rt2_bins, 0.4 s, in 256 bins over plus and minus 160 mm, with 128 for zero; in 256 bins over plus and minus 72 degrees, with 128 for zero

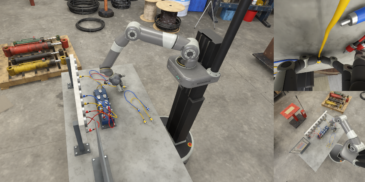R 418 -293 848, -54 1 -84, -23 -96 14, 8, tips 0 -18 157, 30 117 164, 0 14 160, -30 117 163. Base. Camera 835 868 1989, -32 -65 -69, -93 37 8

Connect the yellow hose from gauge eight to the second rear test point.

0 128 128 147 128 128 128 255 128 125 129 128 121 133 128 133 133 128 120 133 128 128 128
